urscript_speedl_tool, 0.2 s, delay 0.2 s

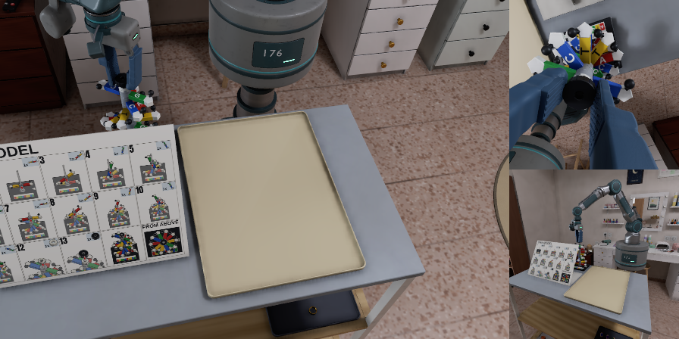R -231 707 741, 0 100 0, -94 0 35, 29. Base. Camera 962, 6 80 59, 100 -8 0

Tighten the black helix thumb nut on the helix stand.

speedl(in_tool([0.000, 0.000, 0.000, 0.00, 0.00, 0.00]), a=5)
rq_move(142)
set_base([0.000, 0.000, 0.00])
